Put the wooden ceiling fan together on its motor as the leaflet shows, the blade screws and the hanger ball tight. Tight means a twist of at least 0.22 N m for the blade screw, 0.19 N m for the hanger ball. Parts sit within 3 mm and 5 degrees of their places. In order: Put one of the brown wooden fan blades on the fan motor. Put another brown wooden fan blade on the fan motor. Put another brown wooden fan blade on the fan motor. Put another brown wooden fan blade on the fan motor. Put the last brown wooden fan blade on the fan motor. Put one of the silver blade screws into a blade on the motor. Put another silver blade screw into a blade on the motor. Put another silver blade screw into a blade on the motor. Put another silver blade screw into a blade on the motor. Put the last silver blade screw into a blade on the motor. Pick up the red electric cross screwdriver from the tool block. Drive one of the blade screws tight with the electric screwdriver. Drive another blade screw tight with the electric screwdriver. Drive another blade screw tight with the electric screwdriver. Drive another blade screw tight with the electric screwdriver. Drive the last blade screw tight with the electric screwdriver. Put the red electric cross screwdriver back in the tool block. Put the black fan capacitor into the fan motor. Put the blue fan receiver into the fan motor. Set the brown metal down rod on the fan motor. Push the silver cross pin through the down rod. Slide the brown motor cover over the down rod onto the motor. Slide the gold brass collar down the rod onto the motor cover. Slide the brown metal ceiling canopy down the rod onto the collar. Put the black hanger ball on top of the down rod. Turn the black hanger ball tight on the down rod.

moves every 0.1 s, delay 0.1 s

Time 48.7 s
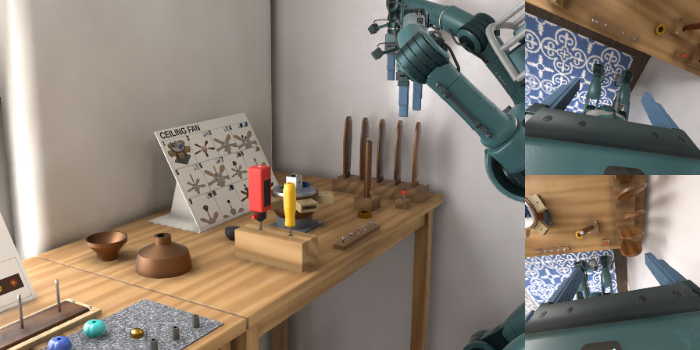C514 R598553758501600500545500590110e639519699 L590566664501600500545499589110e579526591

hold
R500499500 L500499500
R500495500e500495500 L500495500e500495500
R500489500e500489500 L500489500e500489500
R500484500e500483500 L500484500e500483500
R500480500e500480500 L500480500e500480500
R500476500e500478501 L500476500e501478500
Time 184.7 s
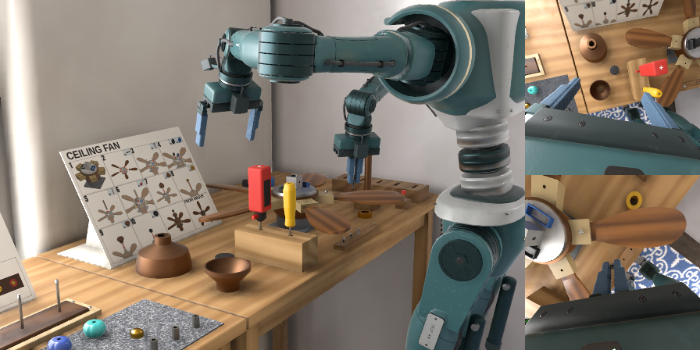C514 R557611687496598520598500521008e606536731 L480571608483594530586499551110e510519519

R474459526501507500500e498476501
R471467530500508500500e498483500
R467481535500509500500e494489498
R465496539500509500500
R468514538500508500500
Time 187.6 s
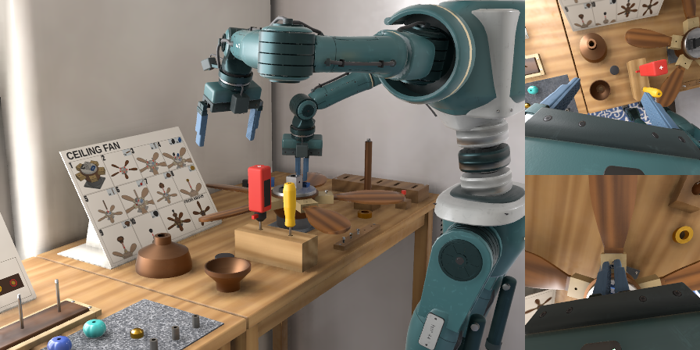C514 R526621721499598521600502493008e595539724 L480571608483594530586499551110e510519519

R501509500
R501506500
hold
hold
R500499500
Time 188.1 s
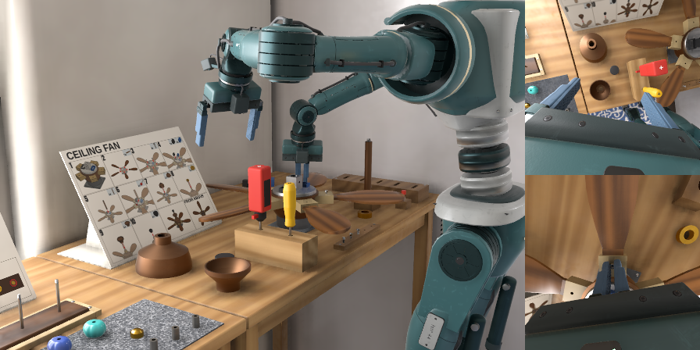C514 R526625721499598521600502493008e594541724 L480571608483594530586499551110e510519519

R500499500500500500514
hold
hold
hold
R500497500
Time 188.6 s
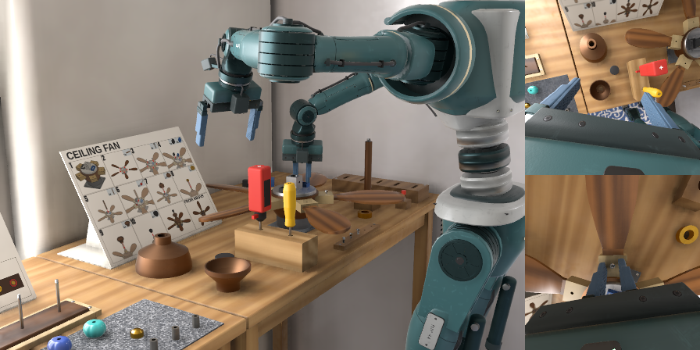C514 R526624721499598521600502493021e594541724 L480571608483594530586499551110e510519519

R501485499500499500500
R503472496500497500500
R511467485500492499500e512478511
R520472473500486499500
R528482466499482498500
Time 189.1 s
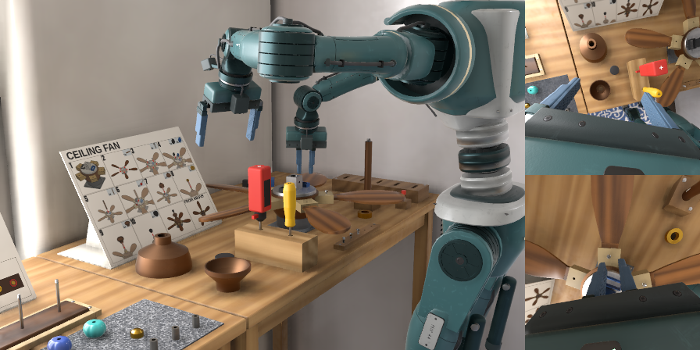C514 R529613716498598521600502502021e597535727 L480571608483594530586499551110e510519519

R532492464499480498500
R532504463499481498500
R531513463499482498500e508503503
R529521463499484499500e503508500
R525524464499486500500e500513498
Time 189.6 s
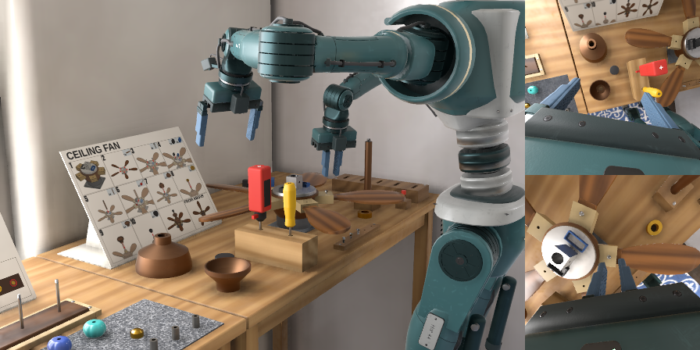C514 R546613698493598518593500536021e605533731 L480571608483594530586499551110e510519519

R523527464499488499500e495517495
R520528464500489500500e490518492
R517527466500491500500
R515525468500492500500
R511520475501494501500
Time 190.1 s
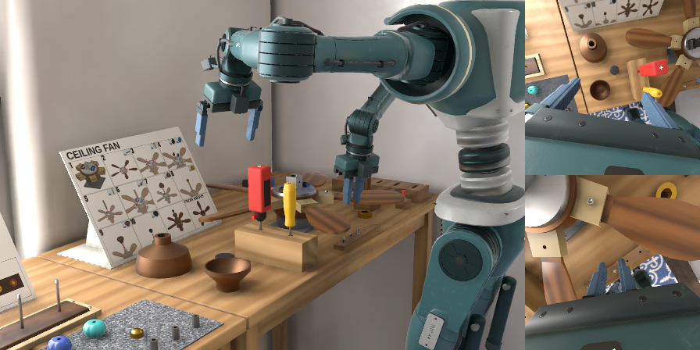C514 R557626680490598516585500553021e602541728 L480571608483594530586499551110e510519519

R508515481501495501500
R504508489
R502503496
hold
hold
hold
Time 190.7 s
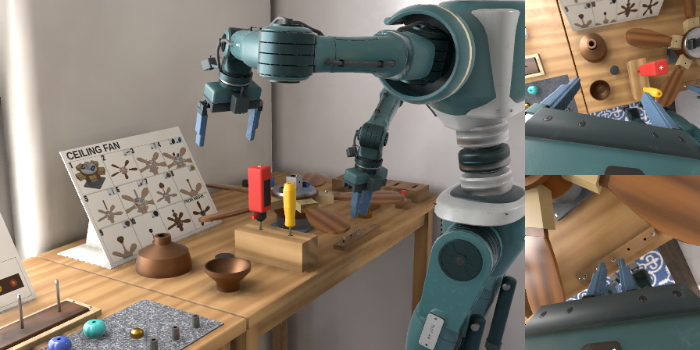C514 R560632672488598517581500559021e599548724 L480571608483594530586499551110e510519519

hold
R500500501
hold
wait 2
R499511500
R499523500
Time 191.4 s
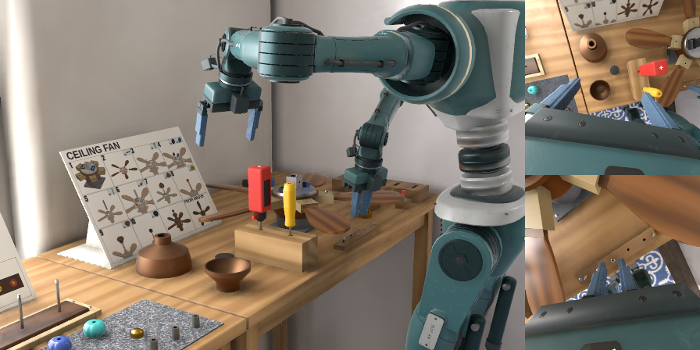C514 R560633672488598516581500558021e599548724 L480571608483594530586499551110e510519519

R500525500
R500520500e498508495
R500511500
hold
hold
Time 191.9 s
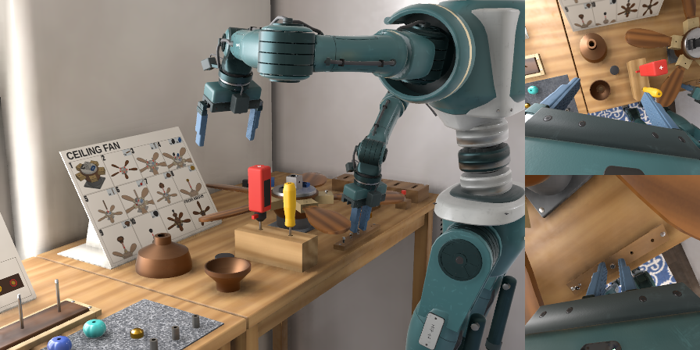C514 R560643672488598516581500559021e599553722 L480571608483594530586499551110e510519519

R500500500
R500500500500499500478
hold
R500500500500500500500
hold
hold
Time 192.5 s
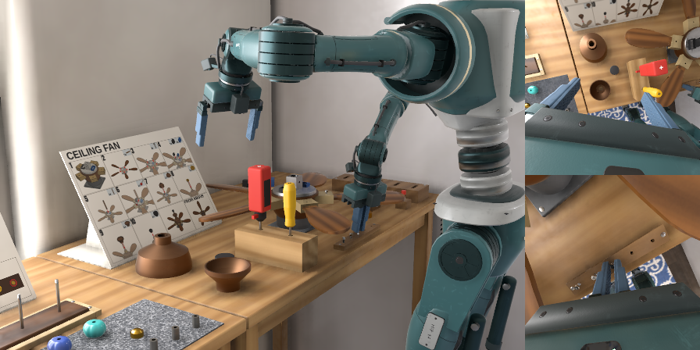C514 R560643672488598516581500559008e599553722 L480571608483594530586499551110e510519519

hold
R500497500
R498482501
R495465502
R488455505e497471510
R482451508
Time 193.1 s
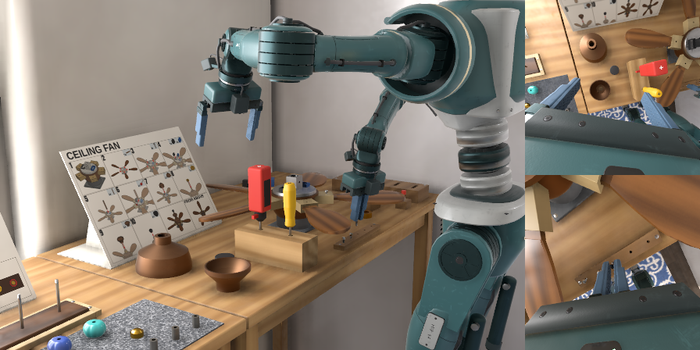C514 R559635673488598516581500559008e599549724 L480571608483594530586499551110e510519519

R477450510
R475452511
R472453513e495469503
R470455516500500501500
R467459518
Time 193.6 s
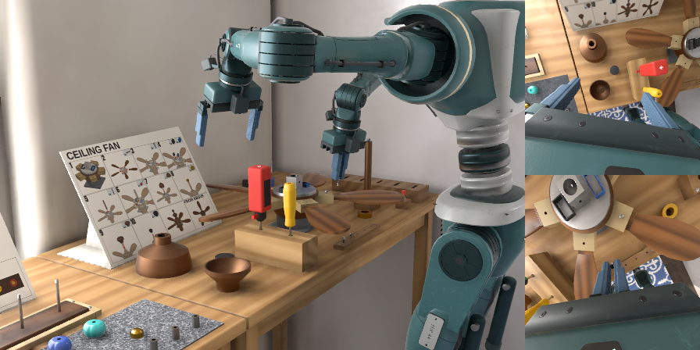C514 R545607679488598516581500559008e597533727 L480571608483594530586499551110e510519519

R464464521501500501500
R460473524
R457483527e487491493
R456498531e486497491
R458511532
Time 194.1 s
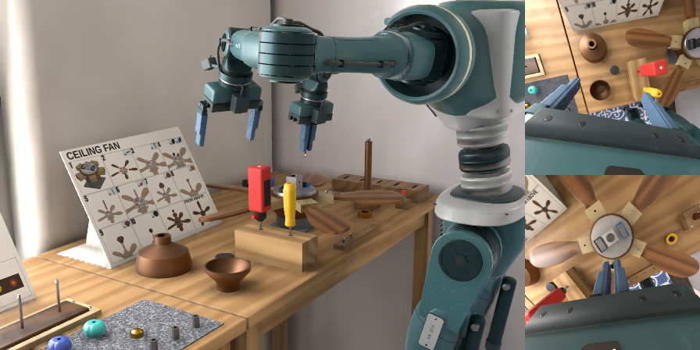C514 R524592691487598517581501559008e593524725 L480571608483594530586499551110e510519519

R463524532
R467532530
R473537528500500500500
R477537525
R483532520500500500500
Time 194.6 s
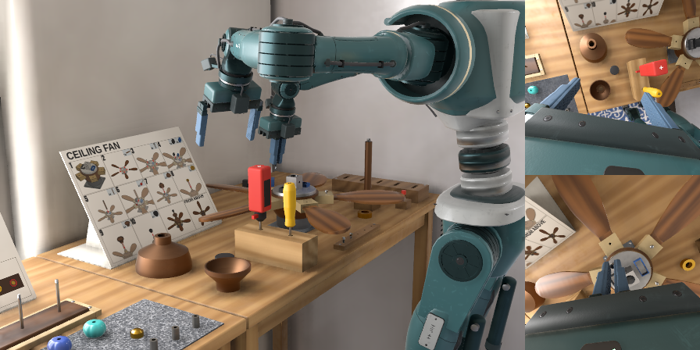C514 R506607707488598516581500559008e584532718 L480571608483594530586499551110e510519519

R488524514
R494514508
hold
hold
hold
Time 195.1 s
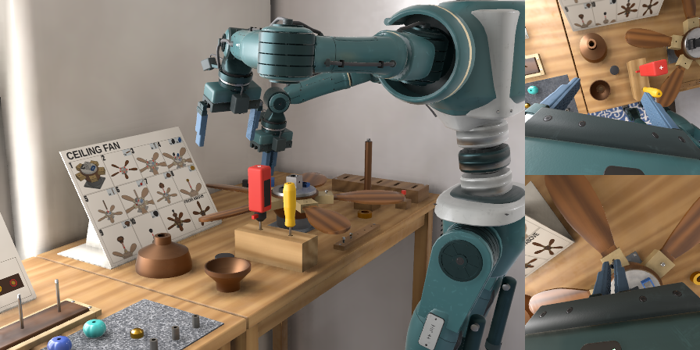C514 R502615712488598516581501559008e580539712 L480571608483594530586499551110e510519519

R500501500
hold
R500504500
R500511500502501499500
R500514500503501499500
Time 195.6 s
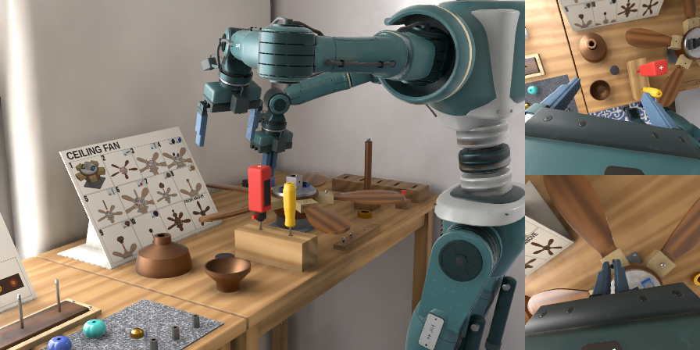C514 R502616712488598516581500559008e580539712 L480571608483594530586499551110e510519519

R500511500e497502495
R500508500
R500508500
R500510500
R500509500
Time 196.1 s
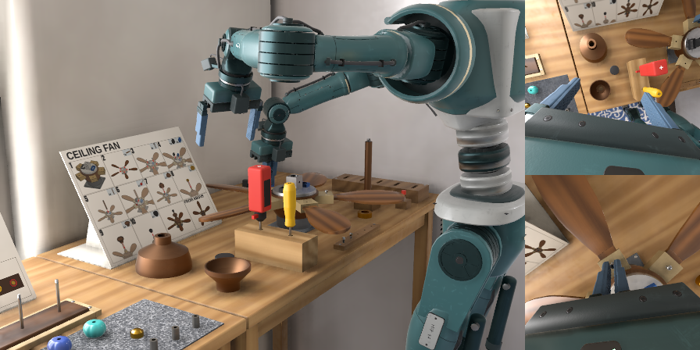C514 R502622712489598519581498558008e578542709 L480571608483594530586499551110e510519519

R500506500
R500503500
hold
hold
R500501500500500500514
hold
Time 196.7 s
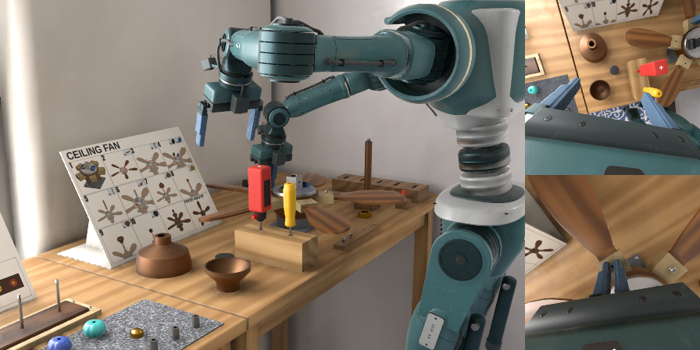C514 R502624712489598519581498558007e578543708 L480571608483594530586499551110e510519519

hold
hold
R501490499
R503473498
R509460494500498500500
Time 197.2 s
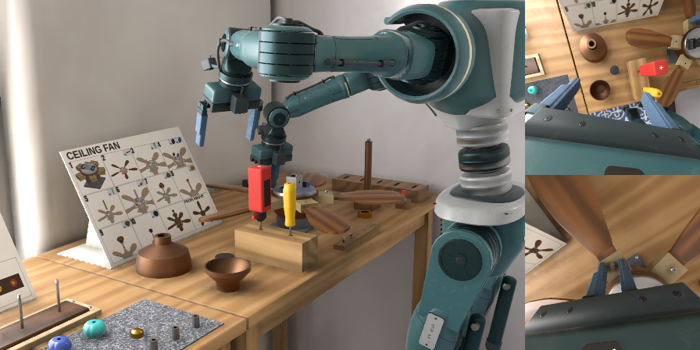C514 R502623712489598518581498558021e578543709 L480571608483594530586499551110e510519519

R520457486499497500500e519471526
R529459480499496499500e523470526
R534462479500495498500e525475523
R539467478500495498500e526477521
R543473477500495498500
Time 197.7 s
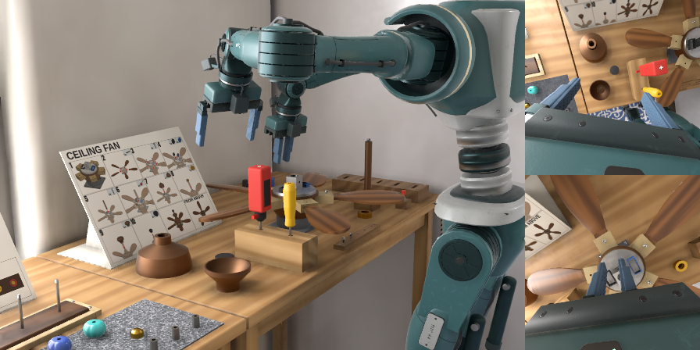C514 R513602704488598518577498563021e588529721 L480571608483594531586499551110e510519519

R547481477500495498500
R549487477500495498500
R550496476500495498500
R550503475501494498500e518497508
R548512474501494498500e514502507
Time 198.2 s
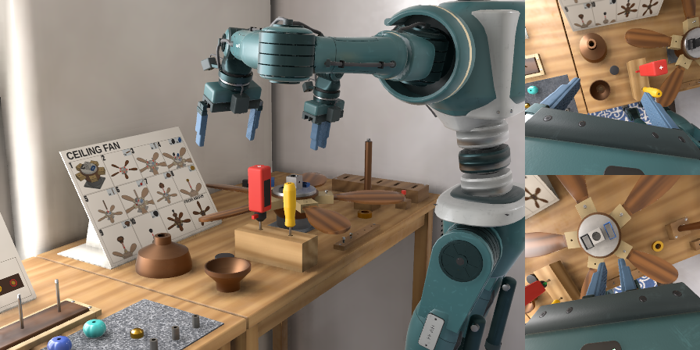C514 R538592693488598517571497570021e602523730 L480571608483594531586499551110e510519519

R545519473500494499500e510508504
R539529472500495499500
R531536472499495499500
R519542471499495500500
R505546473498495501500
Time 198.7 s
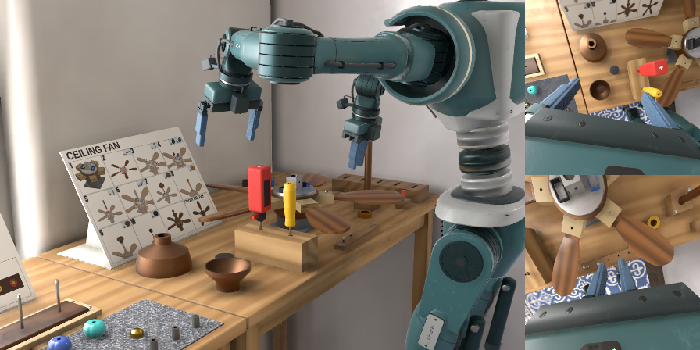C514 R560604679487598517563495577021e605529731 L480571608483594530586499551110e510520519

R493547475498495501500e479531484
R485545478498496501500e479528482
R483538482498497501500e483524483
R485529486498498501500e488519486
R489518491498499501500e493512491
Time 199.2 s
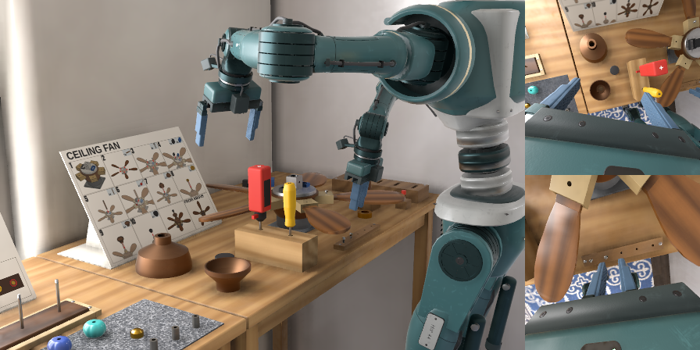C514 R557627666485598513557498582021e595545723 L480571608483594530586499551110e509519519

R495508496
hold
hold
R500512502500500501500
R500524502
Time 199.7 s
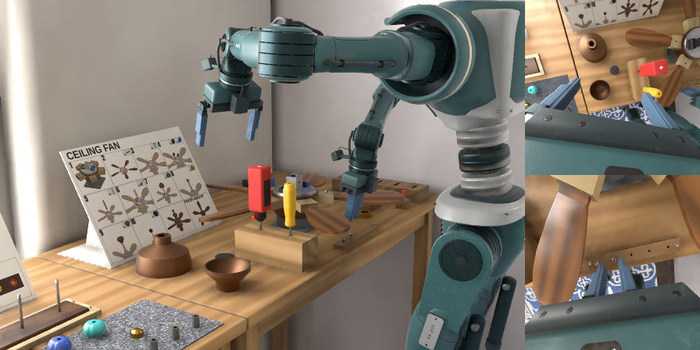C514 R555632663484598511556500583021e593548720 L480571608483594530586499551110e510519519

R501526502
R500519501
R500511500
hold
hold
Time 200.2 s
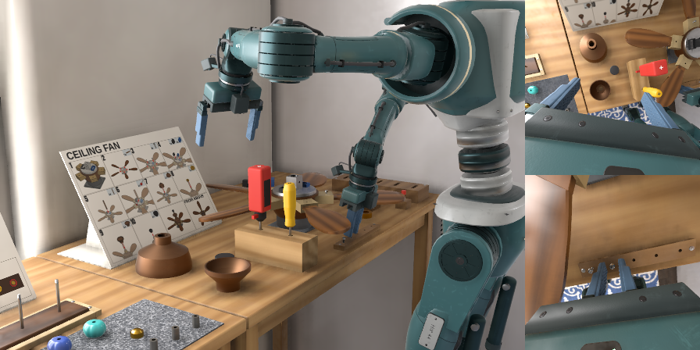C514 R554643664483598511556501583021e594554718 L480571608483594530586499551110e510519519

hold
R500500500500500500478
hold
hold
hold
hold
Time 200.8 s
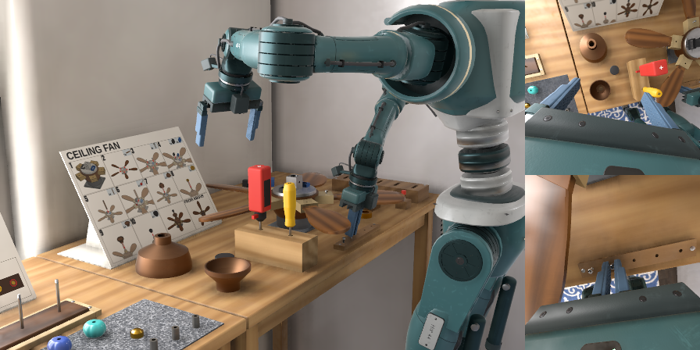C514 R554643664483598511556501583008e594555718 L480571608483594530586499551110e510519519

hold
R500490501500499500500e498491503
R500473503500498500500e498480508
R499458508501495498500
R499451513502490495500
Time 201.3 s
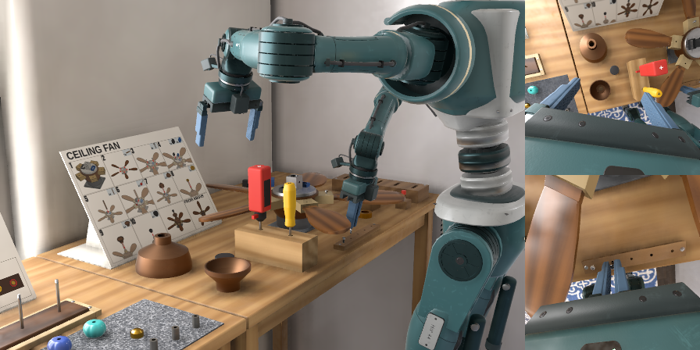C514 R555635665483598511554500584008e594550720 L480571608483594530586499551110e510519519

R494449518502484493500
R487450519500481492500e501454510
R477455518499477492500e499460505
R466463516497474492500e494469499
R456474515496472494500e490482495
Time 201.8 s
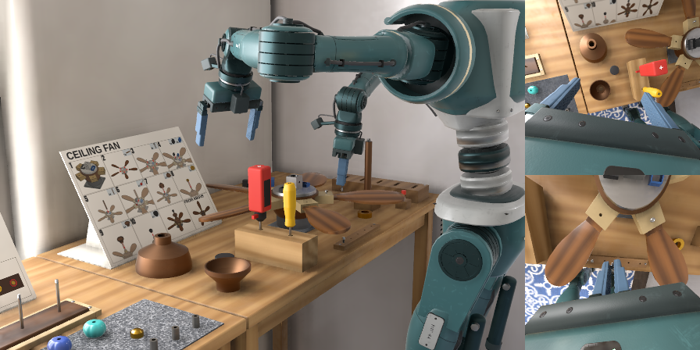C514 R547609674492599507522495597008e595529726 L480570608483594530586499551110e510519519

R450486513495472497500e486496491
R447498513495474500500e483505488
R446508514496476503500e482513486
R447515515497478507500e482518485
R452519514498482510500e485519486
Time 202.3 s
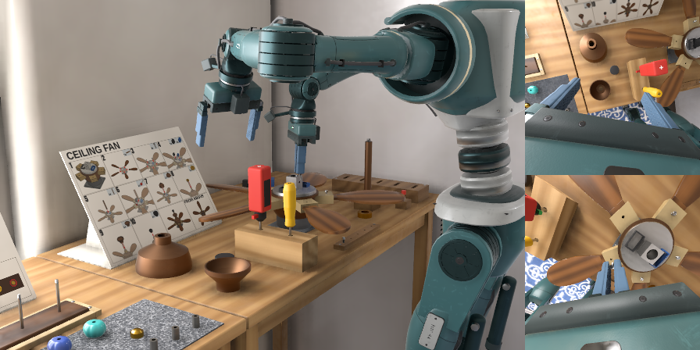C514 R520606681493600495475503597008e587527720 L480571608483594530586499551110e510519519

R460520513499486510500
R469518511499490509500
R480512508500494506500
R492506504501497503500
hold
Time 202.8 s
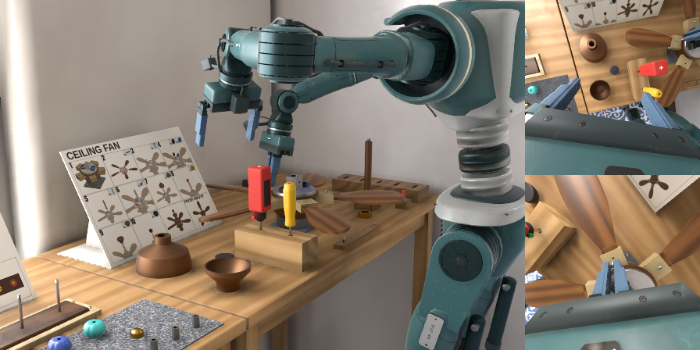C514 R503614686481598490457501590008e581536714 L480571608483594530586499551110e510519519

hold
hold
R500501500
R500502500
R499509498500500501500
R498515498500500502500
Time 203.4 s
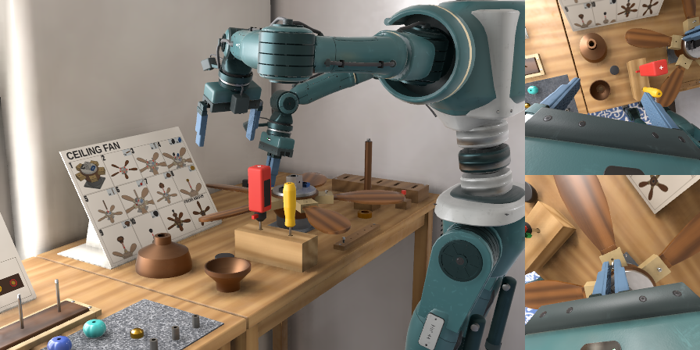C514 R503615686481598490456500590008e581537714 L480571608483594530586499551110e510519519

R499514499500501502500
R500509500
R501508500
R500509501
R499509500
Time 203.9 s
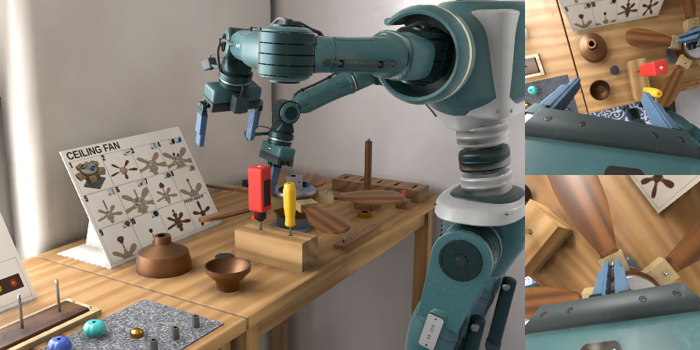C514 R502621685479597490457499590008e581541713 L480571608483594530586499551110e510519519

R500508500
R500505500
R500502500
hold
hold
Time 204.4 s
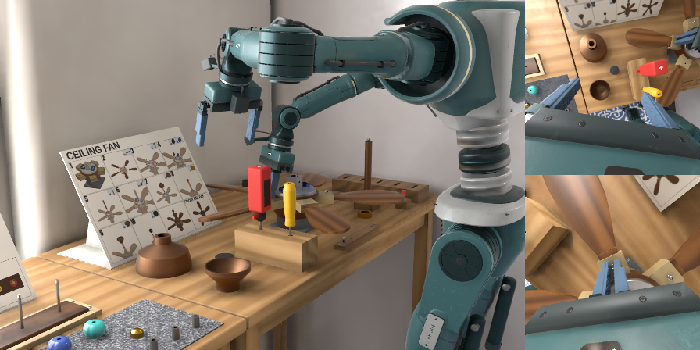C514 R502624686479597490457499590008e581543712 L480571608483594530586499551110e510519519

R500501500500500500514
hold
hold
hold
R501492498499499500500
R504477495e503484508
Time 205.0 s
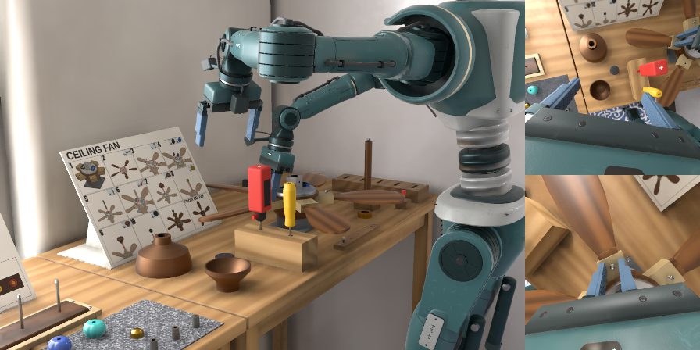C514 R502624686479597490457499590022e581543712 L480571608483594530586499551110e510519519

R513473486497499500500e507480513
R526482471493497500500
R536491462491497500500
R539491463492497500500
R542491466493498501500
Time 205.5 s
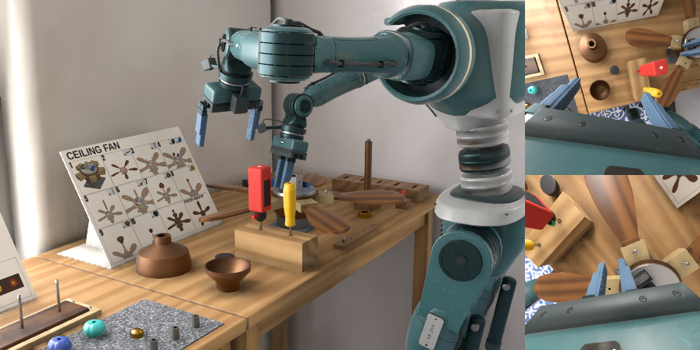C514 R512615675479596481454507588022e587537719 L480571608483594530586499551110e510519519

R544490469493500502500e524495517
R546491472494501502500
R547491474496502502500
R548496476497504502500
R548501479498507503500
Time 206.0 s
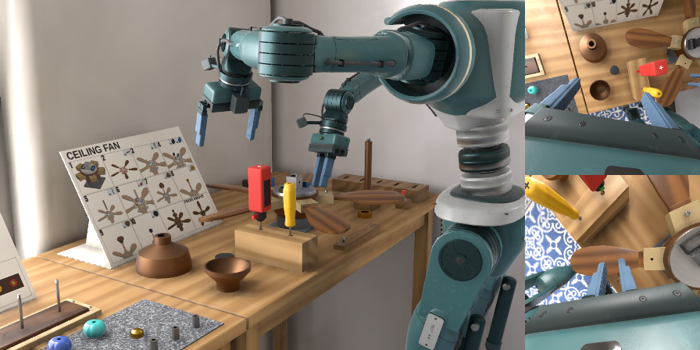C514 R537610659475593472453514587022e599535728 L480571608483594531586499551110e510519519

R544511484500511504500
R534524491503515505500
R519535497505517504500
R501540504506517503500
R491539508506514503500e496530485
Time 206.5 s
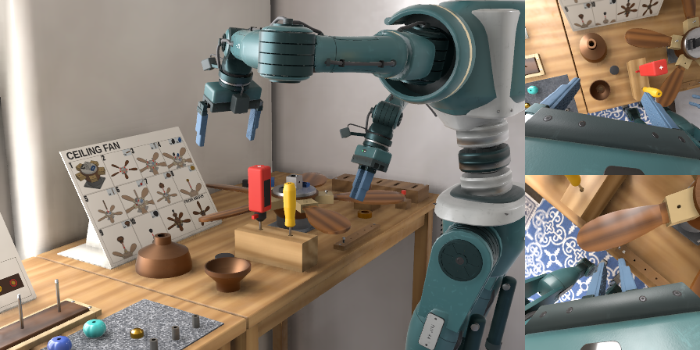C514 R556618653463591481473509596022e610549729 L480571608483594530586499551110e510519519

R490532508505511502500e494521487
R493520505504507501500
R497509502
hold
hold
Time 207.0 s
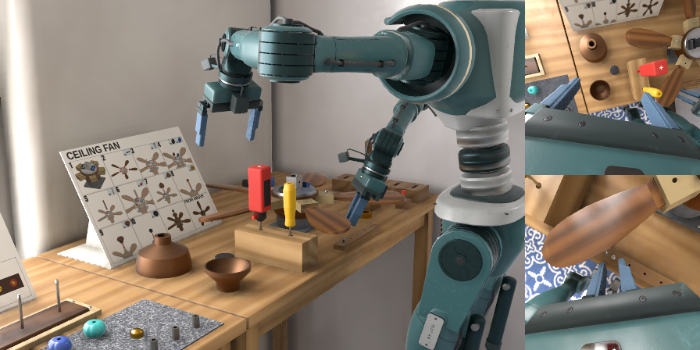C514 R553632656458591495490501599022e608560723 L480571608483594530586499551110e510519519

R494511500
R488523500
R487525499
R490519499
R495510500
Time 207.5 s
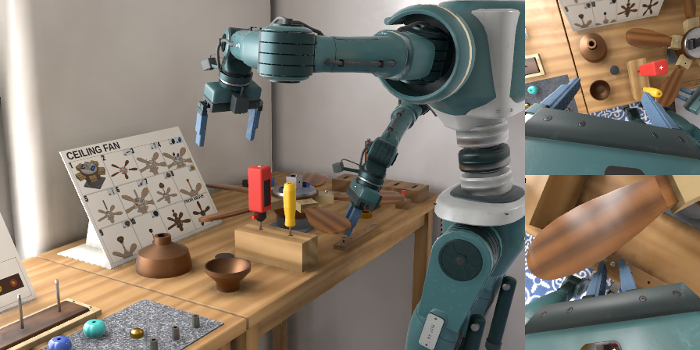C514 R549640655458591495490501599022e606563720 L480571608483594530586499551110e510519519

hold
hold
hold
R500500500500500500478
hold
hold
